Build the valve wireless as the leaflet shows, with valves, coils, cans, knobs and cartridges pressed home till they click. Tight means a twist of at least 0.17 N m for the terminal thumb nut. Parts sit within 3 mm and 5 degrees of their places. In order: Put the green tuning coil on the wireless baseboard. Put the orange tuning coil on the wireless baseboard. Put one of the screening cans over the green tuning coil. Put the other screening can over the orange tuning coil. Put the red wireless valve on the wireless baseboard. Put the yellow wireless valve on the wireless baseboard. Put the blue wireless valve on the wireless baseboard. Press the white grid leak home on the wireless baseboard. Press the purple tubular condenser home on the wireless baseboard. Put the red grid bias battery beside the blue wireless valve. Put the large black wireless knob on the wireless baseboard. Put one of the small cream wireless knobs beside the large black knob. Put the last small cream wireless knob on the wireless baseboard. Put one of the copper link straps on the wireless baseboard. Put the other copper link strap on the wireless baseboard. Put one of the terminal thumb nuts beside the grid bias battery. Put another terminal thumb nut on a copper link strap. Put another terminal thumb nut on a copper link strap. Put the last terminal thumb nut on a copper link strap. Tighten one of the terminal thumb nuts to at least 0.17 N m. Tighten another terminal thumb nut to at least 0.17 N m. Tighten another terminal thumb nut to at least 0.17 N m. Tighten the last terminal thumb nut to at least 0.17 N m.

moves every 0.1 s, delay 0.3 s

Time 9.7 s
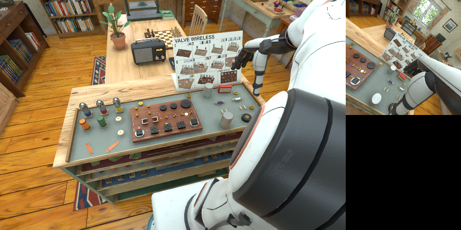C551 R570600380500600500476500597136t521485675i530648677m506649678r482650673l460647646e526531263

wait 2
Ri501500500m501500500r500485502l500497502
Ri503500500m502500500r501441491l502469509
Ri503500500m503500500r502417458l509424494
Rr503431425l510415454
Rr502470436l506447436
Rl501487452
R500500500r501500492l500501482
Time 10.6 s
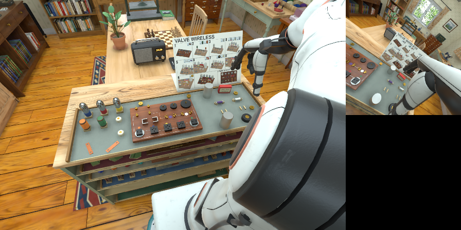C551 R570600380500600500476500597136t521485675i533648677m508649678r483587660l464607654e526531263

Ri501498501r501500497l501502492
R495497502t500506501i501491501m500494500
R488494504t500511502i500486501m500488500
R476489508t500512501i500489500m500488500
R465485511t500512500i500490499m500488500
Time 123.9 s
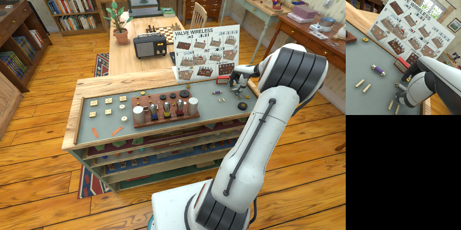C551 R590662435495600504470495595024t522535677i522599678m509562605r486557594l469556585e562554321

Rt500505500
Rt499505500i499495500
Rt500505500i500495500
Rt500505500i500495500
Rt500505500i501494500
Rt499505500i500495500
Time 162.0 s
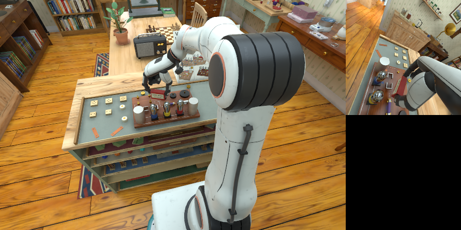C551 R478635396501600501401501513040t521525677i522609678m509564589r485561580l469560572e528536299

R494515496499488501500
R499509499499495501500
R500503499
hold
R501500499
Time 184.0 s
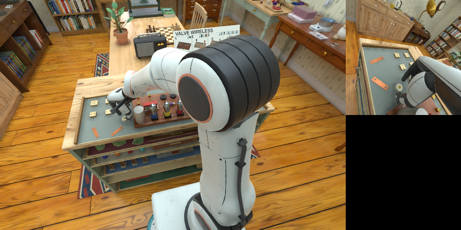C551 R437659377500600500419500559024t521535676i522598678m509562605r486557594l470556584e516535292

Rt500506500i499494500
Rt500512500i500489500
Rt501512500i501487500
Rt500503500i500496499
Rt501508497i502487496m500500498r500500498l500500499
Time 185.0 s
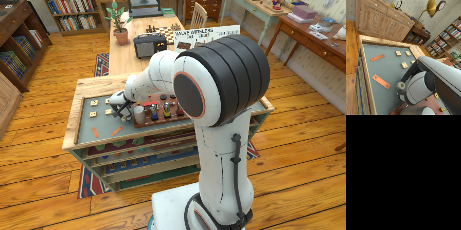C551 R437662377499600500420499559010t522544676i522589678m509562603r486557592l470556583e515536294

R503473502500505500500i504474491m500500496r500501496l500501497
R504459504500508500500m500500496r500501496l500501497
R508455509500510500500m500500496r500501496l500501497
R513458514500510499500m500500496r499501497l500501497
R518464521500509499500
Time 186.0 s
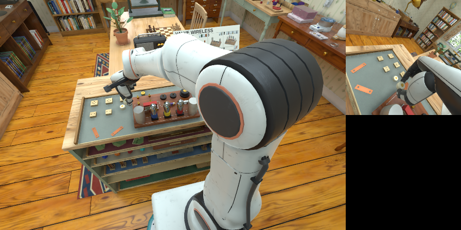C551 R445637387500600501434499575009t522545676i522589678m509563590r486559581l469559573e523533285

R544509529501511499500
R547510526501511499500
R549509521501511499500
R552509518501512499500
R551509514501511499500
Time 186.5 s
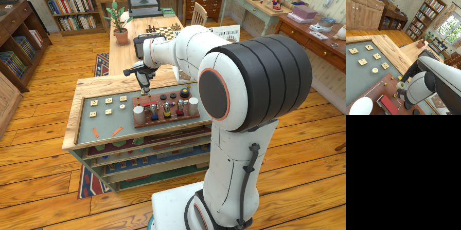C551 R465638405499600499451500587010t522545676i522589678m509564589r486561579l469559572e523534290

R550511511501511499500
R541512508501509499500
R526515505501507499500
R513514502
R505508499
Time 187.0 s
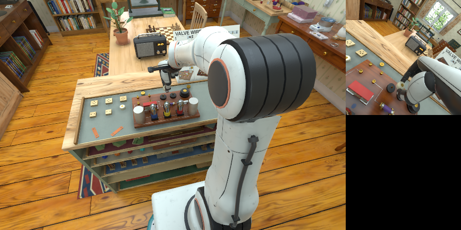C551 R492643415499600500470500595010t522545676i522589678m509564589r486561579l469559572e527534293

R502502499
hold
R500501499
hold
hold
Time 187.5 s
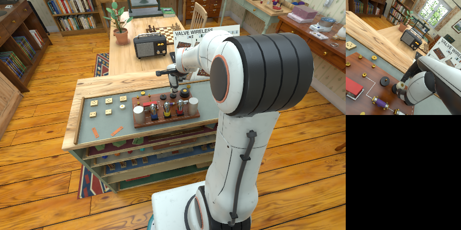C551 R499649417499600500476500597010t522545676i522589678m509564589r486561579l469559572e528535296

hold
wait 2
R501500499
R501501498501501499500
R501502498502501499500
R500502498
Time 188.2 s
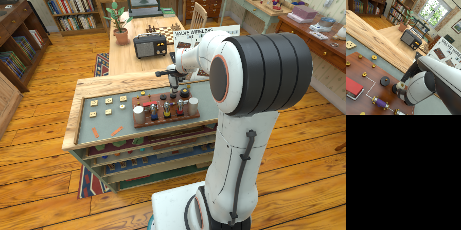C551 R499649417500600500476500597010t522545676i522589678m509564589r486561579l469559572e527535296

R500504498
R500507499
R500508499
R501508499
R501508499
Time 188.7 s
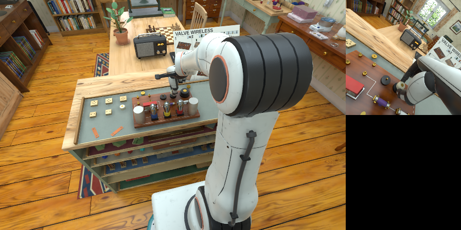C551 R499651416501600502477498597010t522545676i522589678m509564589r486561579l469559572e527535296

R501508499
R500509499
R500512498
R500515498
R501517498
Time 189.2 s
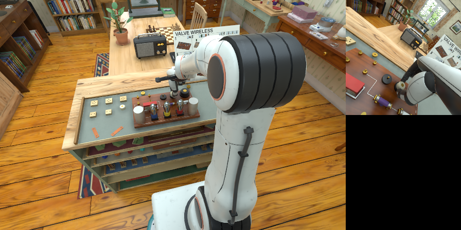C551 R499655417501600503477497597009t522546676i522588678m509564589r486561579l469559572e527536298

R501517498
R501515498
R501509498
R501502497
R501499498
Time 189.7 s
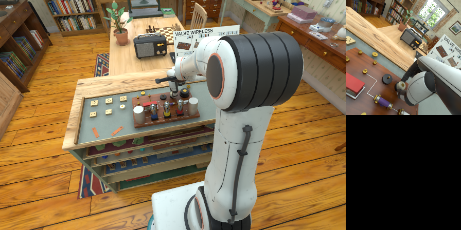C551 R499656418500600504477497597009t521545675i523587677m509564589r486561579l469559572e527536299

R501497498
R501497498
R501497498
hold
hold
R501499499500500500500
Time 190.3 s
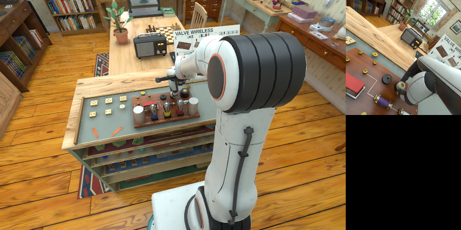C551 R499655416501600502477498597009t521545676i523588678m509564589r486561579l469559572e527536297

hold
hold
hold
R501499499500500500500
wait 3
Rt501517495i502481494
Rt500505499i500494499
Rt500499500i500501500r501500500l499500500
Rt500499500
Rt500499500i500502500
Rt500498500i500502500r499500500l501500500
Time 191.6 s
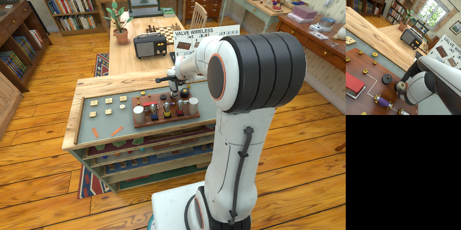C551 R499655417501600503477497597011t521544676i522589678m509564589r486561579l468559572e527535298

Rt500494500i500506500m500500503r499499502l501500502
Rt500494500m500497506r499499505l502497507
Rt500495500i499504500m500498511r500498505l501498505
Rm500500509r500497509l501498507
R500497499m500500507r500498507
R500489499r500501505l500501504
R499480498500499500500m499500503r500500503l501500502
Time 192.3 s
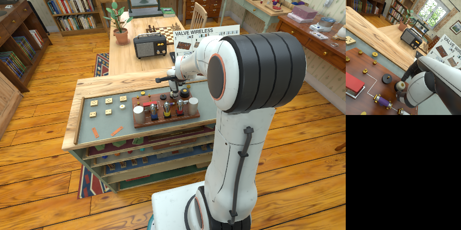C551 R499655417501600503477497597020t521537676i522597678m509561596r486560584l469557577e527535298

R493476497500496500500m499500503l501500502
R484478495499494500500t501499501i500501500r500499502
R470485492499491500500l500499502
R458493488499488500500t500499500
R452499487499487500500
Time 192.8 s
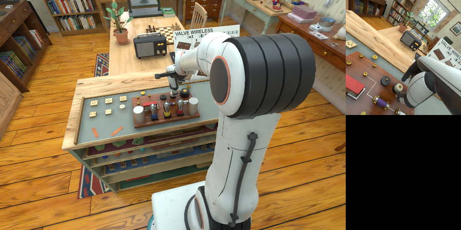C551 R498648416501600503474497597022t521536676i522597678m509561604r486558592l470556583e527534294

R450501487500487501500
R451502487500487501500
R451503486499486501500
R450503486499486501500
R450502486499487502500
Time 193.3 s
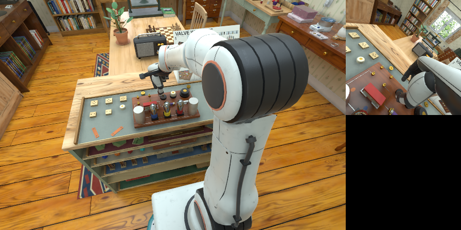C551 R475645410501600502454499589024t521535676i522599678m509561605r486558593l469555585e524534293

R451502487499487502500
R451504487499487502500
R453509487499487502500
R459513488500488502500
R473516493500491502500
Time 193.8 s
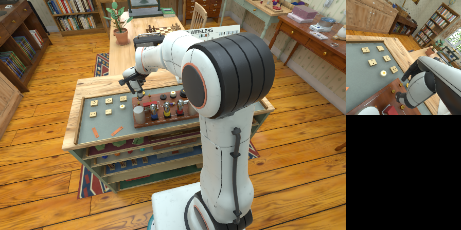C551 R448646403501600501433500574024t521535676i522599678m509561605r486558593l469555585e517537298

R487516496500494502500
R496511499
R500505499
R502501499500500501500
R502500500
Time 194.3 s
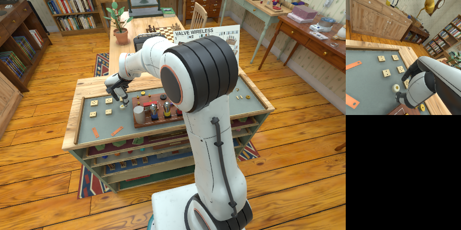C551 R430654397501600500420500560024t521535676i522599678m509561605r486558593l469555585e510541304

hold
hold
R501500499
R501506499
R502513500
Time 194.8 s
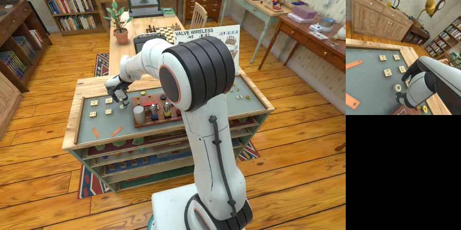C551 R430656397500600500419500559024t521535676i522599678m509561605r486558593l469555585e509541305

R502517500
R501516500
R501509499
hold
hold
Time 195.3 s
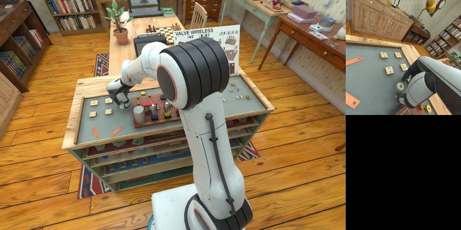C551 R430662398500600500419500559024t521535676i522599678m509561605r486558593l469555585e508543307

Rt500501501i499498500
Rt500507500i499492500
Rt500511500i500488500
Rt500512500i501487500
Rt500509500i501493499
Rt501502499i501493498
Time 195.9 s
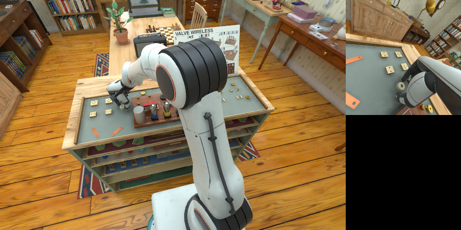C551 R430662398500600500419500559021t521536677i521597678m509561605r486558593l469555585e508543308

Rt502512495i503483494m500500497r500500497l501501497
Rt503521492i504474491m500499495r500500496l501501496
R502501498t503526491i504473490r500500496
R503492499500502500500i504475491m500500495r500500496l501501496
R506482500500505500500m500500495r500500496
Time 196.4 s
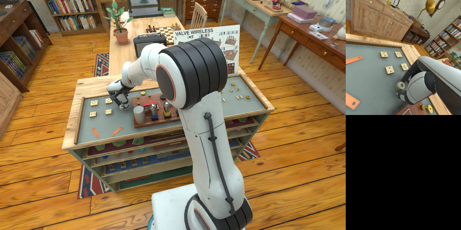C551 R430662398499600501419499559010t521544676i522589678m509562605r486558593l470556584e508543308

R517472503500510500500r500501496l501501497
R531468507500514500500m500500496r500501496l500501497
R542473511500515500500m500500496r500501496l500501497
R549481512499516499500
R552488513499517499500m500501496r499501497l500501497
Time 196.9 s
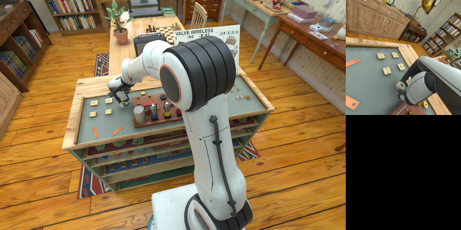C551 R433656398499600500425499566009t521545676i523588678m509561597r486558586l470557578e511541304

R554491513500517499500
R554493513500517498500m500501497r499502498
R553495514500516498500m500502498r500502498
R551497513500515498500
R548498512500515498500
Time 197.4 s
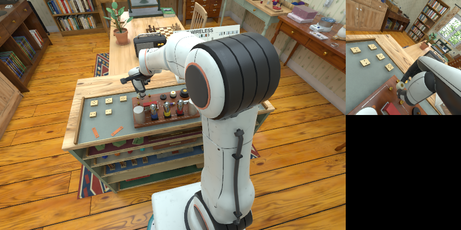C551 R458646406498600500448499586009t521545676i523588678m509562591r486559581l469559573e520536296

R534504508500511499500
R519510504500507499500
R508510501
R503504500501501498500
hold
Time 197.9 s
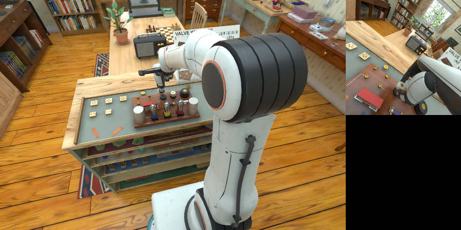C551 R483646413498600500473500596010t521545676i523588678m509564589r486561580l469559572e525534294

R501500499
hold
hold
R500500499t504525492
hold
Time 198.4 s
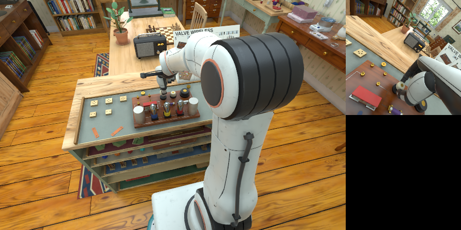C551 R485649413500600500476500597010t521545676i522588678m509564589r486561580l469559572e524535295

hold
hold
R502500500
R502501500
R502502500499500499500
R501503499
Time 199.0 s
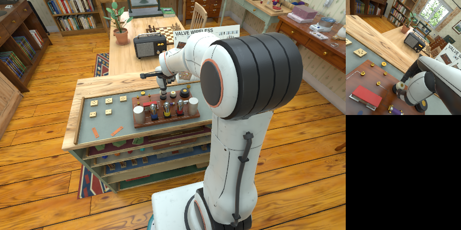C551 R485649413500600500476500597010t522544676i523588678m509564589r486561580l469559572e524535295

R501505499
R501507499
R501507499
R500507499
R500507500
